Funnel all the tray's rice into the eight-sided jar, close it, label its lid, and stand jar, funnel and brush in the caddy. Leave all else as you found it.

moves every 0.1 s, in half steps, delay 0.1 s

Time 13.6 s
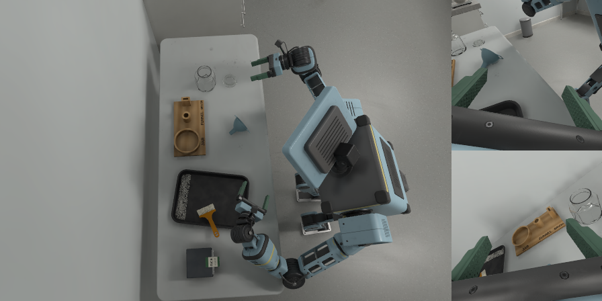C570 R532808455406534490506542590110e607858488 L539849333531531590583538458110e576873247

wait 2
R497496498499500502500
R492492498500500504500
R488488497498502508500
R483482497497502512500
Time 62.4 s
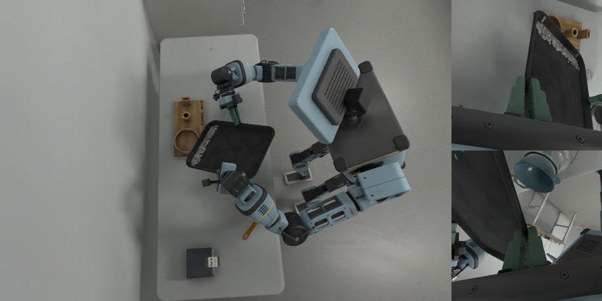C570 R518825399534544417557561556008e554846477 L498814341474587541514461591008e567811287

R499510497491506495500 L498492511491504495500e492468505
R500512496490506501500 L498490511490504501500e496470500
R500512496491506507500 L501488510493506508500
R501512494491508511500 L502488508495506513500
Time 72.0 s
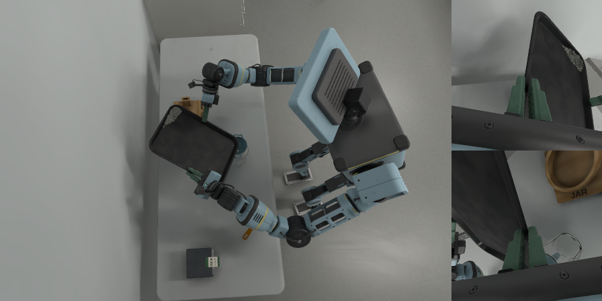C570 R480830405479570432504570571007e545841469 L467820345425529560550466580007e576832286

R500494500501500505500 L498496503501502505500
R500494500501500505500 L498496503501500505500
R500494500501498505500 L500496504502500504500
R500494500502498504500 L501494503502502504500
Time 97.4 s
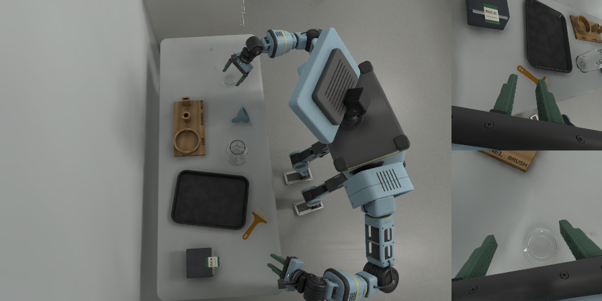C570 R508869487449581471438489578092e612832515 L549836260442567546530465589028e650830246

R517516542493528480500
R517516538494524483500
R514512527497518486500
R509508517499512490500
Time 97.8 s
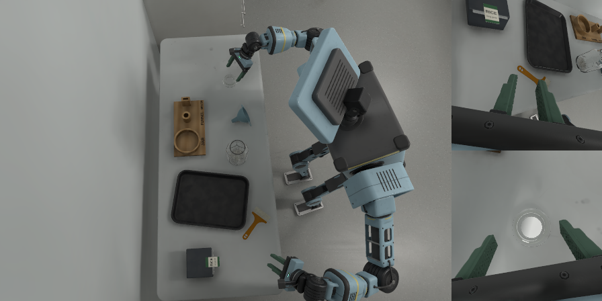C570 R512872495456586476452500588092e613831516 L549836260442567546530465589028e650830246

hold
hold
hold
R498508499
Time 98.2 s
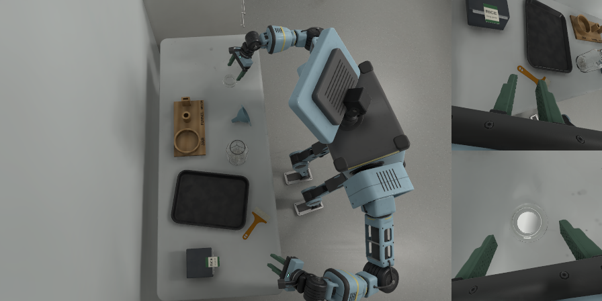C570 R512872496457587477455501589092e612831516 L549836260442567546530465589028e650830246

R493518496
R488530493502500501500
R483542490
R480544490
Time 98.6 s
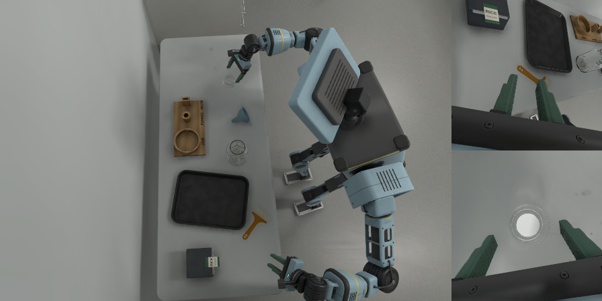C570 R510879494457587478454500589092e610832516 L549836260442567546530465589028e650830246

R480540490
R486530492
R491520495
R497510498
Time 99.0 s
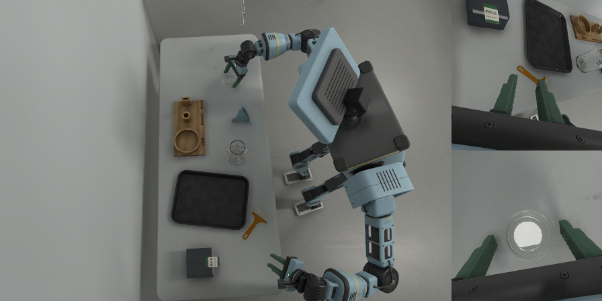C570 R506886493457587478454500589092e607833515 L549836260442567546530465589028e650830246

R498502499
hold
R500500500500500500460
R500500500500500500460
R500500500500500500460
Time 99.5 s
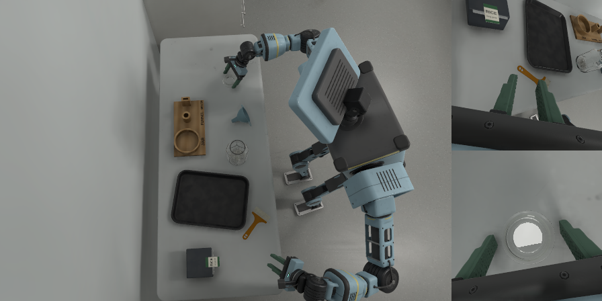C570 R506886492456587478454500589079e606834515 L549836260442567546530465589028e650830246

R500500500500500500490
R500500500500500500490
R500500500500500500490
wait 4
R500500500500500500510
R500500500500500500508
hold
